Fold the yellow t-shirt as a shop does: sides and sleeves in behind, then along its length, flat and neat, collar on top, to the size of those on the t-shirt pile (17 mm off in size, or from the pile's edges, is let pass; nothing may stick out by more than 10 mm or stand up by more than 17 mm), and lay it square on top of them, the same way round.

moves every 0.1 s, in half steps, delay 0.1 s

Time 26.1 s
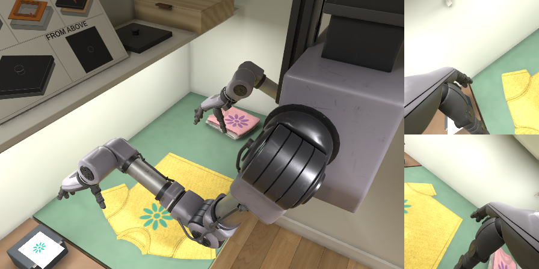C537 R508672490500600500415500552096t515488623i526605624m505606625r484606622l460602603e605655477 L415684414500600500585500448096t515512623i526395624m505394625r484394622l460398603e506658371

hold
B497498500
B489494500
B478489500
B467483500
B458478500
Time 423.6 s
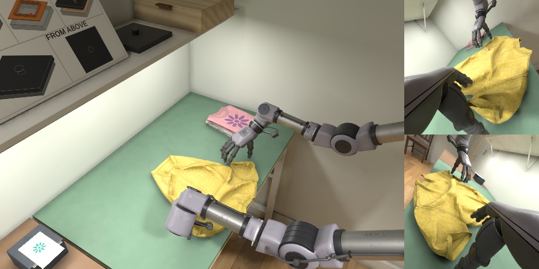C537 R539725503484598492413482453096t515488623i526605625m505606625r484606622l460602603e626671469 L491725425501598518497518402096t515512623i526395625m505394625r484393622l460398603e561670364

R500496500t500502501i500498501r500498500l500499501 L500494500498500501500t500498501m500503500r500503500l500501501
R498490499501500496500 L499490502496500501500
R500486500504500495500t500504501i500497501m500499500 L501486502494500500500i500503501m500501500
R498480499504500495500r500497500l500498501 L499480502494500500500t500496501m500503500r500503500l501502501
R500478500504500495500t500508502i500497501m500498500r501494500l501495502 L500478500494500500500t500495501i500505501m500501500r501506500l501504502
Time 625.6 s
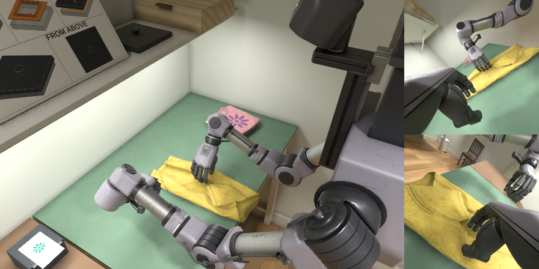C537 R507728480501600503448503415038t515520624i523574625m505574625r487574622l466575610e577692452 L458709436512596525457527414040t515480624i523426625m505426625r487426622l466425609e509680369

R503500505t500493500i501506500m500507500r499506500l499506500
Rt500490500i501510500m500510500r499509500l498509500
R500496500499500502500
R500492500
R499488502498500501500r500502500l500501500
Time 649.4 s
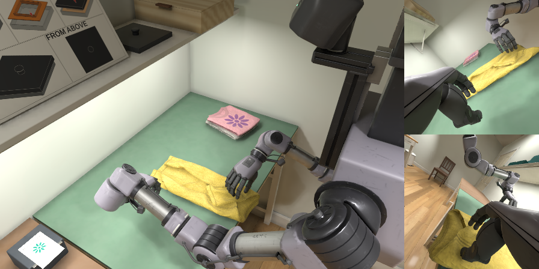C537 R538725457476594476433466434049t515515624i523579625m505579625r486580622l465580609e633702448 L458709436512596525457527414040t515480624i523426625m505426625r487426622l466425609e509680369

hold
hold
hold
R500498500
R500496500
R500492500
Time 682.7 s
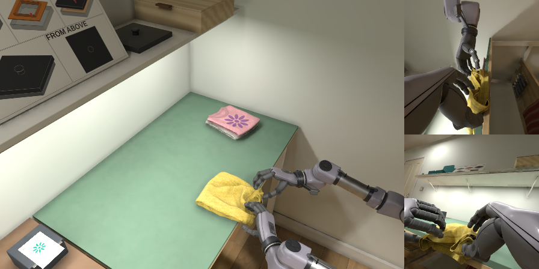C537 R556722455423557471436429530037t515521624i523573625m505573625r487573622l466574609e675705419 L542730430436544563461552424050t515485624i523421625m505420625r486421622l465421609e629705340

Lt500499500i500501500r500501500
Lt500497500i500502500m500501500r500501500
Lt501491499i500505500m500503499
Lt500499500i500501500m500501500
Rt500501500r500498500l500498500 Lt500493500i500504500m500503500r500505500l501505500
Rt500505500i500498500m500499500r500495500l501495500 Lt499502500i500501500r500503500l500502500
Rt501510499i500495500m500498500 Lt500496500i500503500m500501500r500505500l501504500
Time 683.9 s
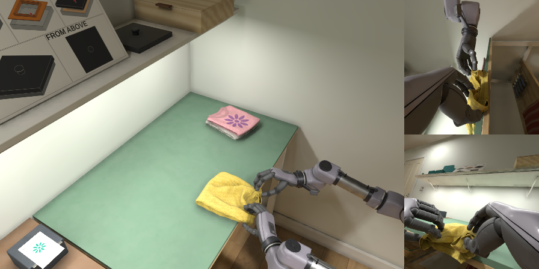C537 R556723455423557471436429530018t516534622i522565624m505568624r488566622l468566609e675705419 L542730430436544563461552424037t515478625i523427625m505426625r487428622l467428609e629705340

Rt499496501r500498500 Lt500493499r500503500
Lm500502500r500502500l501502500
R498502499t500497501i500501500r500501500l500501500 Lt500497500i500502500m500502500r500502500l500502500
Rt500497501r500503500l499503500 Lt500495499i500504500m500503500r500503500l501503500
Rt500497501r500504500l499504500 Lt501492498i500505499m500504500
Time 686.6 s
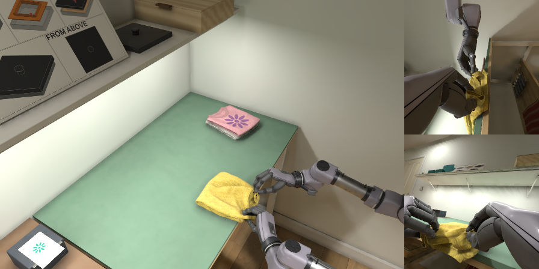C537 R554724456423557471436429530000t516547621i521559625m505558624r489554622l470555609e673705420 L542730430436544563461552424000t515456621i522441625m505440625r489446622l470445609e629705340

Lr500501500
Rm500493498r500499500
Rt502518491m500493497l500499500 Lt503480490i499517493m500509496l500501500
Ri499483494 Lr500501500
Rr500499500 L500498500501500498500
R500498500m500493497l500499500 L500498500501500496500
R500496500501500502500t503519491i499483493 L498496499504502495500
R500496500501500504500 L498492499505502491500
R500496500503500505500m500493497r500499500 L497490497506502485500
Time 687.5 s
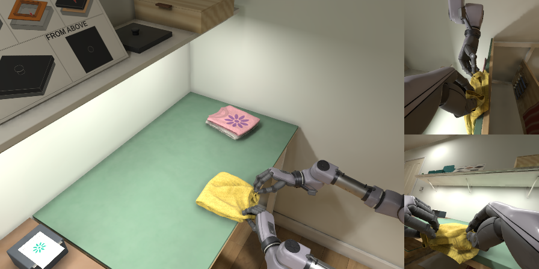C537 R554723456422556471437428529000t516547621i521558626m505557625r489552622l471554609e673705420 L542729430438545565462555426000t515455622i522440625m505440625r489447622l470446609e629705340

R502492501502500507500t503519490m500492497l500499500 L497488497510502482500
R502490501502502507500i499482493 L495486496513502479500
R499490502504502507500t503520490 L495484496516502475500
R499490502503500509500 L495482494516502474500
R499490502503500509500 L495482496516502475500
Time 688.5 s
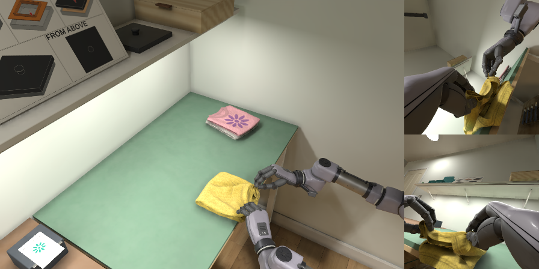C537 R554718457415545475449418526000t516547621i521559626m505557625r489551622l471552609e676706424 L540721429461548578491583445000t515455622i522440625m505440625r489447622l470446609e621706333

R498490501503500511500 L494484498519498477500
R497490503503500509500 L492484498519498477500
R496490505503500509500 L490484499518498476500
R494490505503500509500 L489484501518496476500
R494490505502500509500 L489484503519496477500
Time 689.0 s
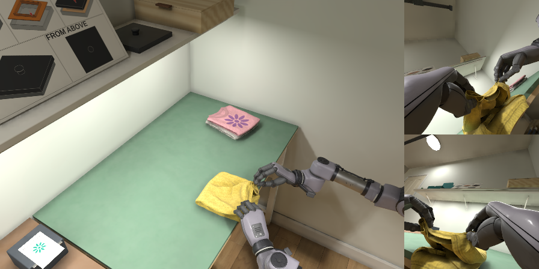C537 R553715458411538476457413523000t516547621i521559626m505557625r489551622l471552609e676706428 L538716429470542586511591460000t515455621i522440625m505440625r489447622l470446609e618706331

R494490505502500509500 L489486501519496478500
R494490505502500509500 L487486500517496478500
R494492505502500507500 L491488502514496481500
R496494505502500507500 L493490502512496487500
R497494503 L496494501509498490500
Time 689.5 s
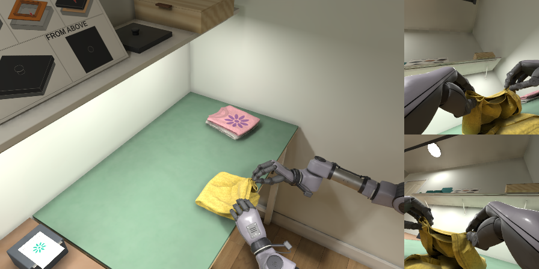C537 R551712459408531477464409522000t516547621i521559626m505557625r489551622l471552609e675705432 L535712430473533591531592476000t514455621i522440625m505440625r489447622l470446609e616706331

R498498501501500502500 L496496501506498493500
hold
R500500500 L500498500
hold
hold
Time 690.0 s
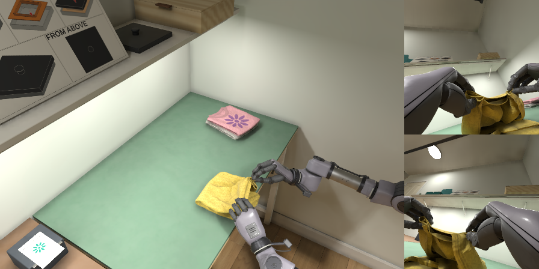C537 R551711460407530477465409521000t516547621i521559626m505557625r489551622l471552609e674705433 L535711430474531591534592479000t514455621i522440625m505440625r489447622l470446609e616706331

L500500500501500498500
hold
L500500500500500500500
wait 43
R498496501 L498498501
R498494501498500499500 L495494503
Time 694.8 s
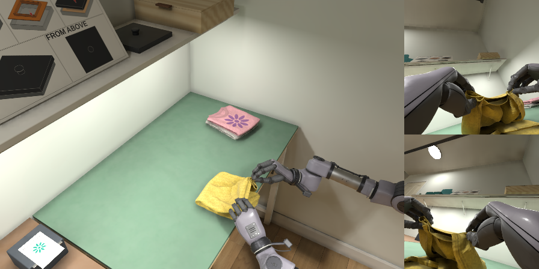C537 R551711460407530477465409521000t516547621i521559626m505557625r489551622l471552609e674705433 L535711430474531591535591479000t514455621i522440625m505440625r489447622l470446609e616706331

R495488503 L490490505499502498500
R493482504497498497500 L487484509497502495500
R488476507495498494500 L480478513498500493500
R485470510496498493500 L475474515498500493500
R482466511494500492500 L472472517497502491500
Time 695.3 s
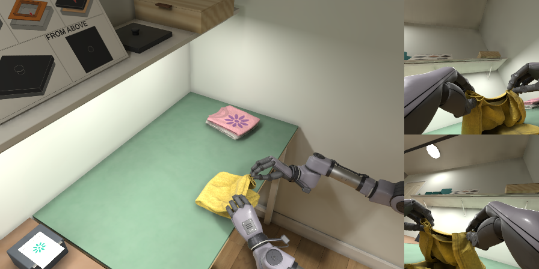C537 R549708461408531475463410523000t516547621i521559626m505557625r489551622l471552609e673705432 L532708432476533591537590477000t514455621i522441625m505440625r489447622l470446609e615705334

R480464513494500492500 L472470519495504490500
R479466515494498492500 L470470518495502490500
R476466516493498489500 L468470518495502488500
R476468516493500489500 L470472518495502488500
R475470513493498489500 L470472518495502490500
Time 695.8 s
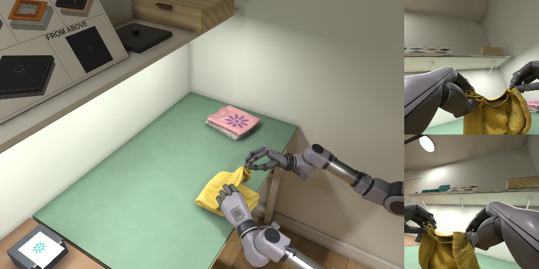C537 R543698465412538471454416528000t516547621i521559626m505557625r489551622l471552609e664704430 L523700437482539590546584472000t514455621i522441625m505440625r489447622l470446609e609704344

R475470515493498489500 L470474518495502488500
R472470519491500489500 L469472520494502486500
R467470519491500489500 L467472519494502486500
R467472519491498489500 L467474519493502488500
R467474521491498487500 L469476520493502488500
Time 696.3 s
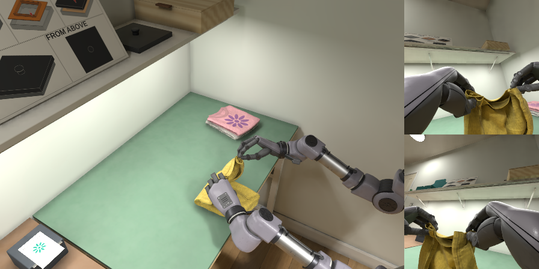C537 R536690469417544467446423534000t516547621i521559626m505557625r489551622l471552609e653701433 L515693442490545589555577467000t514455621i522441625m505440625r489447622l470446609e601700352

R467476521491498487500 L469476520494502486500
R465478521491500489500 L467480519494502486500
R465484521493500489500 L467484519493502488500
R465488521493498489500 L467490519495502488500
R466490523493500489500 L465492519495500488500i499517494
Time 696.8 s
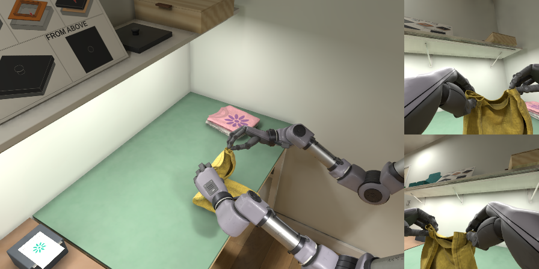C537 R527685474422550462438432538000t516547621i521559626m505557625r489551622l471552609e644696437 L507688447497551586562568462000t514455622i522441625m505440625r489447622l470446609e593696358

R466492523495500490500 L465494519495500490500
R465494521495500490500 L465494521495502490500
R463494525495500490500 L464494523495502490500t504479490
R462492524494500492500 L464494523497500491500l500501500
R463494525494500492500 L465496521497500491500m500510496r500501500
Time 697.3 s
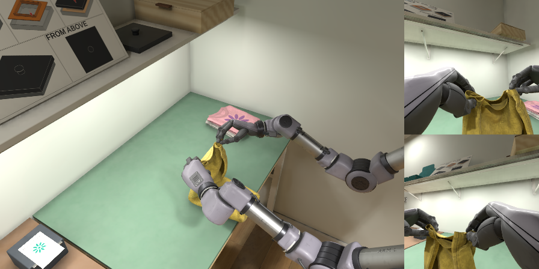C537 R517683481428555458431441542000t516547621i521559626m505557625r489551622l471552609e632687446 L497686453505555583569559457000t514455622i521441626m505440625r489447622l470446609e580687364

R464496523494500492500 L463496520494500492500
R465496521496500493500 L463496520494500492500i499517493
R467496521496500493500 L467498519496500493500
R474500517 L475500515497500495500
R479500515497502495500 L480500513499500496500
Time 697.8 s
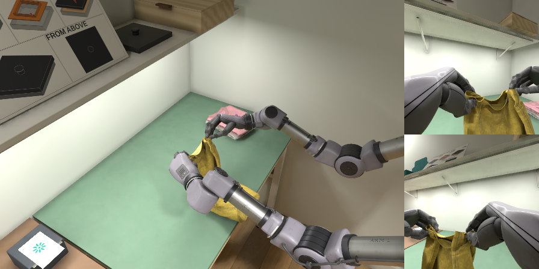C537 R508682486431557455427448544000t516547621i521559626m505557625r489551622l471552609e625679452 L489685458509557581573552455000t514455622i521442626m505441625r489448622l471447609e572678368

R487500509 L485498508499498498500
R490500505 L490500505
hold
hold
hold
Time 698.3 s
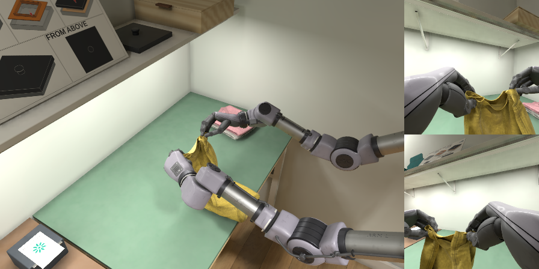C537 R504682488432558455426450545000t516547621i521559626m505557625r489551622l471552609e621674454 L485686460510558581574550455000t514455622i521442626m505441625r489448622l471447609e568674370

hold
hold
hold
hold
R502500499 L502500499
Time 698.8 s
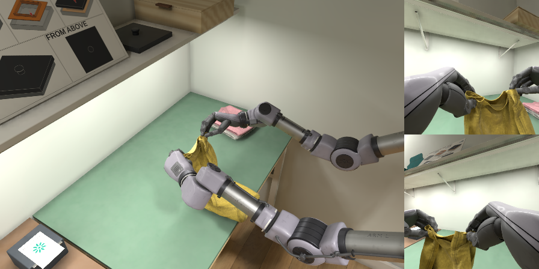C537 R505682488432558455427450546000t516547621i521559626m505557625r489551622l471552609e622675454 L485686460510558581574550455000t514455622i521442626m505441625r489448622l471447609e568674370

R505500497 L505498497
R510500495501498502500 L510500495502502501500
R515498492 L514500489501502502500
R522498490503500503500 L519498487503500505500
R525500485503500505500 L523498486505500506500
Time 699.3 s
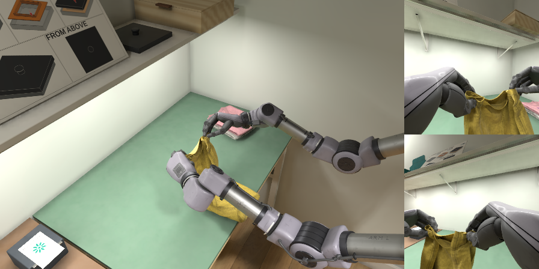C537 R507682487432557455427448544000t516547621i521559626m505557625r489551622l471552609e623677453 L488685458509557581573552455000t514455622i521442626m505441625r489448622l471447609e570676368

R528500483502500507500 L526500483505500506500
R530500482504500507500 L528498481504500507500
R530500482507500506500 L531498480504500507500
R530500482505500506500 L531500480504500507500
R530500482504500507500 L528502481504500507500
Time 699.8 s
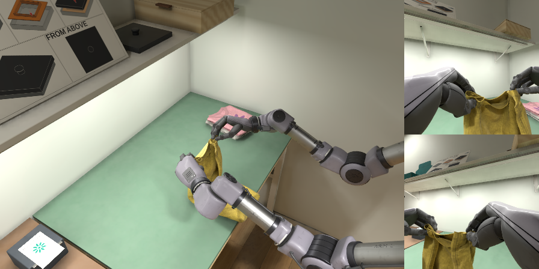C537 R515682482428556458430442542000t516547621i521559626m505557625r489551622l471552609e630685448 L495685453506555583569558457000t514455622i521441626m505441626r489448622l471447609e578685365

R530502482504500507500 L528500483504500507500
R528502483506500508500 L528500483504500507500
R528500483506502508500 L526502483504498507500
R528502481504502507500 L526502483504498507500
R528504481504500507500 L528504483503498509500
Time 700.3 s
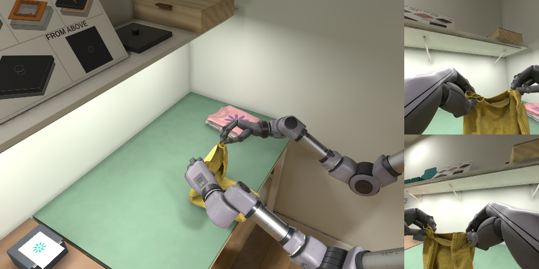C537 R524682477424552461435435540000t516547621i521559626m505557625r489551622l471552609e639693440 L503685448500552586565565461000t514455622i521441626m505441626r489448622l471447609e588693360

R528506483506500508500 L528506483503498509500
R530510484506500508500 L530510484503500509500
R530514482506500508500 L530514482503500509500
R528516483506500508500 L526516483503498509500
R528518483505500510500 L526516483505498510500
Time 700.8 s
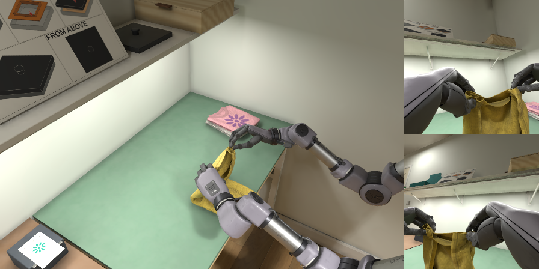C537 R531684473420549464440429537000t516547621i521559626m505557625r489551622l471552609e646697436 L510687444495549587560571463000t514455622i521441626m505440626r489448622l471447609e595697356

R528520483507500511500 L528518483505498510500
R526520483508500509500 L525520485503498509500
R525522485506502508500 L525520487503498511500
R525522487506502508500 L523520486505498512500
R524522484505502510500 L524520484505498510500
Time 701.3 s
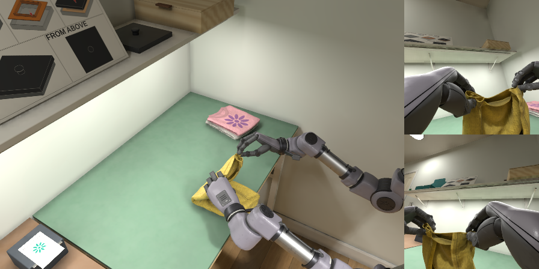C537 R538690469416544468447422533000t516547621i521559626m505557625r489551622l471552609e655701432 L516692440488545588553578467000t514455622i521441626m505441626r489448622l471447609e603701351

R521522485507502511500 L523520486505498510500
R520522487507502511500 L522522488505496512500
R522524488508502509500 L520524489505496512500
R522526488508502509500 L520524489505498510500
R519528487507500511500 L519526487505498510500
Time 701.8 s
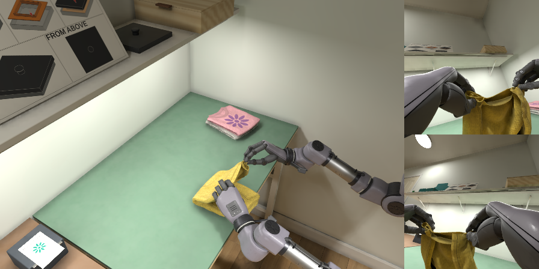C537 R544696465412538473455415528000t516548621i521559626m505557625r489551622l471552609e664704430 L522698436481539590546585473000t514455622i521441626m505441626r489448622l471447609e609704344

R518530489505500510500 L518526489505498512500
R518530489505502510500 L519530491505498512500
R518530489508502509500 L517530491505498512500
R516532488508502509500 L515530490505498512500
R514532489507500511500 L515528490505498510500
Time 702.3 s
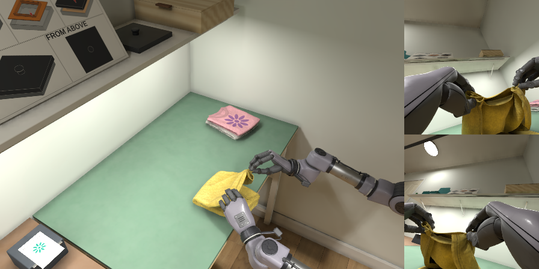C537 R549704462408531477464410522000t516548621i521558626m505557625r489551622l471552609e673705432 L527706433474532591536591478000t514455622i521441626m505440626r489448622l471447609e611705336

R513534491507500511500 L513530491505498510500
R512532493507502511500 L512530493505498512500
R512532493507502511500 L510530495505498512500
R511534493508502509500 L510530495505498510500
R510538495506502508500 L510532495505498510500
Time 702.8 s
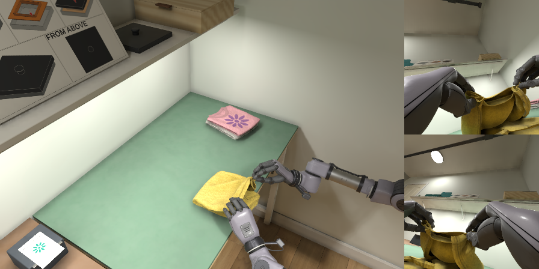C537 R552712460405525481472406517000t516548621i521558626m505557625r489551622l471552609e675705435 L530713432469526591528594483000t514455622i521441626m505440626r489448622l471447609e610705333

R508538494505502510500 L510532495505496510500
R507536496505502510500 L507530496505496510500
R507532496506500508500 L506528495505498510500
R505526497505500506500 L503522497504498507500
R502522499505500506500 L502518499503498505500
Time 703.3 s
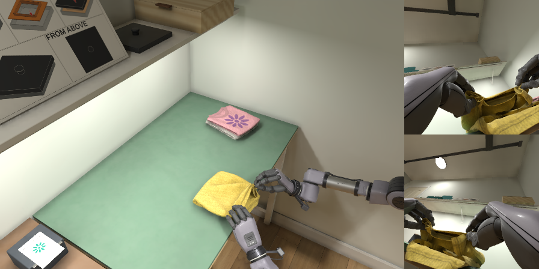C537 R554721459403518483480403513000t516548621i521558626m505557625r489551622l471552609e672704437 L532721430464518592520597488000t514455622i521441626m505440626r489448622l471447609e607704334

R501514498 L502512501
R501508498502500501500 L502506501501500502500
R501504498 L502504499
hold
L500500500
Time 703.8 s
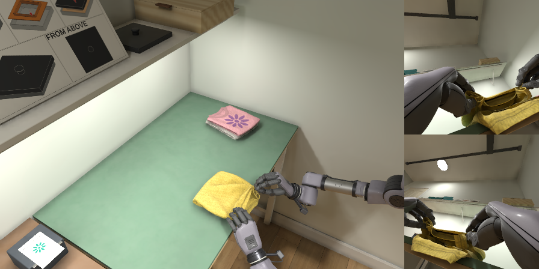C537 R554724458403516484482402511000t516548621i521558626m505557625r489551622l471552609e670704438 L533723430463516591518598490000t514455622i521441626m505440626r489448622l471447609e605704335

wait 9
R499496502 L499498502
R497492503498500499500 L498494501499502498500
R495486503497498497500 L494486505497502495500
R491478503495498494500 L492482506496502493500
R488470507494498492500 L489476507496504493500
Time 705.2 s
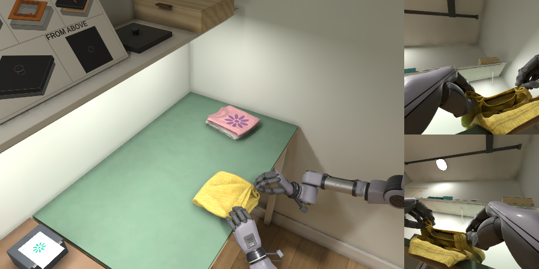C537 R554722459403517483481403512000t516548621i521558626m505557625r489551622l471552609e670704438 L532722430464518592519597488000t514455622i521441626m505440626r489448622l471447609e606704334

R485464508495496490500 L487470509495506490500
R480460511493496489500 L482466511495506488500
R478458512491496489500 L479466515494504486500
R477460514491496487500 L476466516494504486500
R477464514491498487500 L477468514494504486500
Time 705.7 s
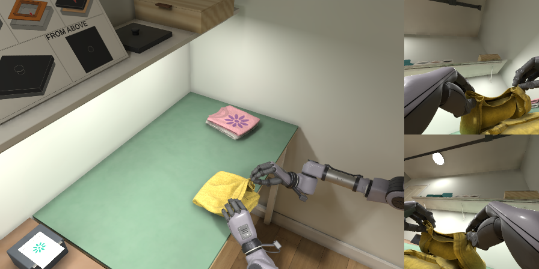C537 R549713461405524479472406517000t516548621i521558626m505557625r489551622l471552609e671704437 L528714433471526592529594483000t514455622i521441626m505440626r489448622l471447609e606704335

R475468515491498489500 L477472514494504486500
R473470515491498489500 L475474515494504486500
R472470517489498486500 L472474517494504486500
R472470519489498486500 L470472518494502486500
R470472518491498489500 L470476518494502486500
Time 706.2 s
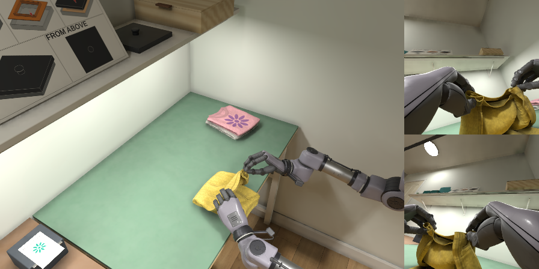C537 R542705465410533473460412524000t516548621i521558626m505557625r489551622l471552609e666704436 L522707437479534592540589476000t514455622i521441626m505440626r489448622l471447609e604703340

R469476520491498489500 L470478518494504486500
R467478519489496486500 L468478518494504486500
R467480519489496486500 L467480519494504486500
R467482519491498489500 L469484520494504484500
R469484520493498489500 L472486519496504486500
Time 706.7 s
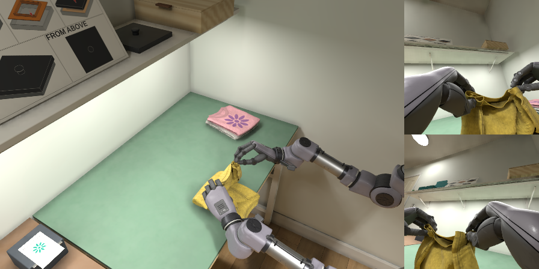C537 R533698471415541466449420531000t516548621i521559626m505557625r489551622l471552609e654700438 L513700443489542590551580469000t514455622i521441626m505441626r489448622l471447609e597700349

R475490515492498491500 L475488513497504491500
R480492513493498494500 L480492511496502493500
R488496507497500495500 L488496507498500493500
R494498505 L494498507499500496500
R498500501499500498500
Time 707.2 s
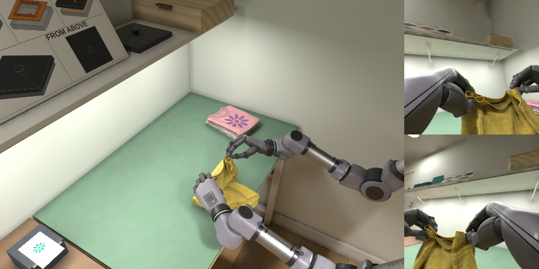C537 R528696474418545463443425534000t516548621i521559626m505557625r489551622l471552609e648698441 L508698446494545589557575466000t513455622i521442626m505441626r489448622l471447609e592697352

L498500499
hold
hold
hold
B503500500
B511500500
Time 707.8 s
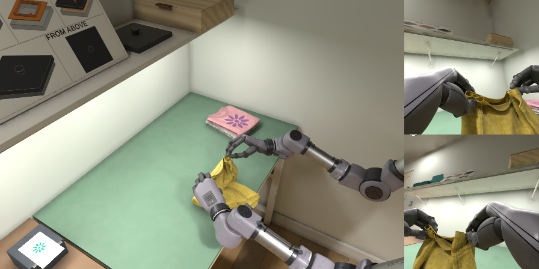C537 R528696474419545463443426535000t516548621i521559626m505557625r489551622l471552609e648697441 L507698446495546589557574465000t513455622i521442626m505441626r489448622l471447609e592697353

B524500501
B537500501
B548501501
B556501501
B562501502
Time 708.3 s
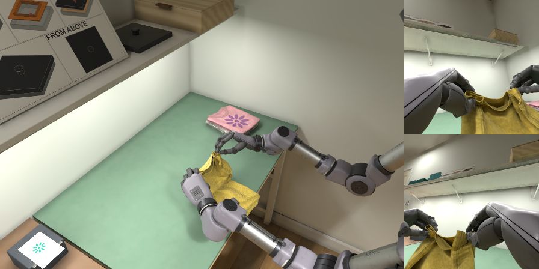C537 R515696481419545463443426535000t516548621i521559626m505557625r489551622l471552609e635697448 L495698453494545589557574466000t513455622i521442626m505441626r489448622l471447609e579697360

B562500502
B562500502
B558500501
B551501501
B541501501
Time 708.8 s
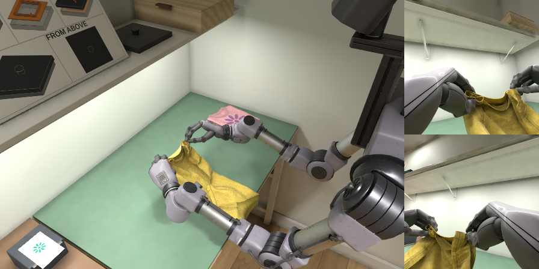C537 R486696498419545462442426534000t516548621i521559626m505557625r489551622l471552609e607697465 L466698470494545589558574466000t513455622i521442626m505441626r489448622l471447609e551697377

B530500501
B517500501
hold
hold
hold
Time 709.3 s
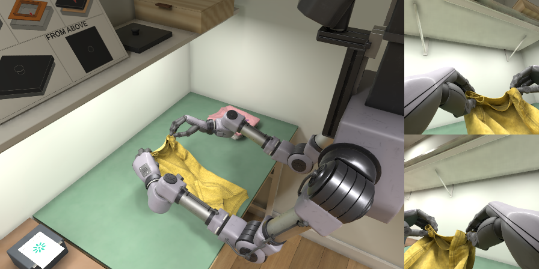C537 R473695505419545462442426534000t516548621i521559626m505557625r489551622l471552609e594697472 L453698477494545589558574466000t513455622i521442626m505441626r489448622l471447609e539697384

hold
hold
hold
hold
hold
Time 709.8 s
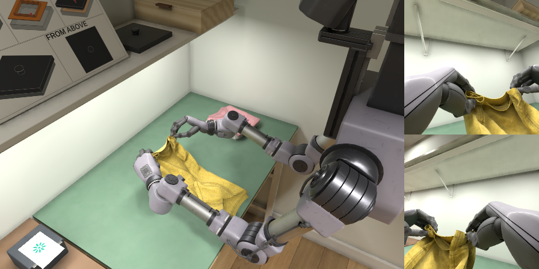C537 R474696504419545462442426534000t516548621i521559626m505557625r489551622l471552609e595697472 L454698476494545589558574466000t513455622i521442626m505441626r489448622l471447609e540697384

hold
hold
hold
R500502500502498499500 L500502500498502501500
R498504501503498497500 L500504500496504501500
R496506501506496493500 L498506499491506502500
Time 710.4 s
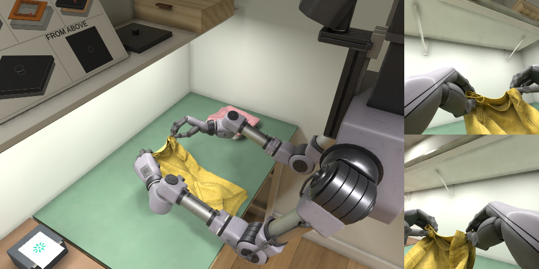C537 R474696504420546462442426533000t516548621i521559626m505557625r489551622l471552609e595697472 L454699476494546589557574465000t513455622i521442626m505441626r489448622l471447609e539697384

R494510500509492490500 L498510501486508504500
R493516502515488486500 L498514501482512505500
R493518502518488482500 L498518501477514506500
R491520502518486480500 L498518499473514507500
R490522499518486480500 L500520500473514507500
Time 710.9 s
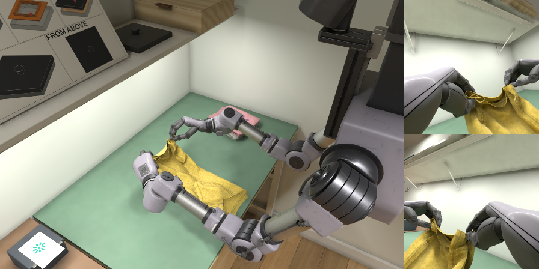C537 R473700505428558461432430521000t516548621i521559626m505557625r489551622l471552609e591695475 L454702476500558582551570450000t513455622i521442626m505441626r489448622l471447609e535695385

R489524501521488479500 L499520502472514509500
R489522501521488479500 L499520502472514509500
R490522499521488477500 L499520502471514508500
R490522499521490479500 L499520504471512508500
R490522499521490479500 L499520502472512509500
